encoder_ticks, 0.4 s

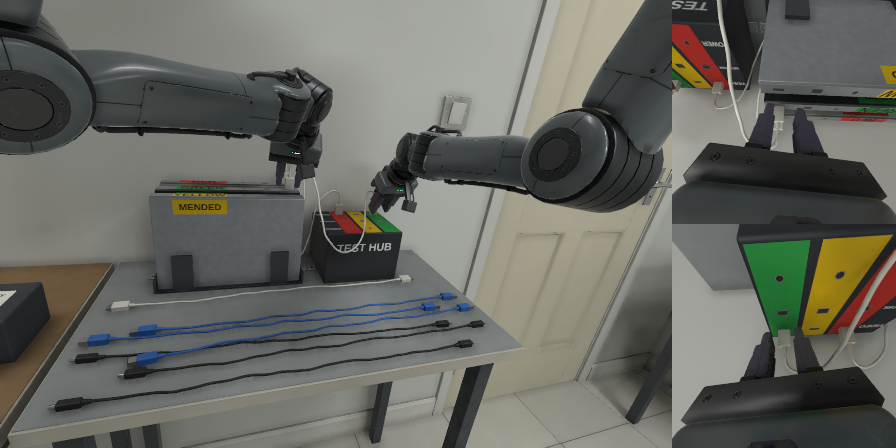R joints 6 -8 2 82 7 -49 -19, 597 -214 164, 62 1 -78, -11 99 -8, 29. L joints 23 17 -58 95 17 -72 35, 539 40 246, 63 0 -78, 11 99 9, 29. Torso joints 641. Base. Camera -144 156 405, 89 -30 -35, -29 -95 10
2121,1963,2072,2977,2132,1488,1830,29,2305,2240,1391,3134,2240,1226,2447,29,641,0,0,2048

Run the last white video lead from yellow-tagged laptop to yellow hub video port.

2098,2006,2046,3068,2079,1317,1802,29,2208,2237,1548,3233,2086,1124,2327,29,640,0,0,2048
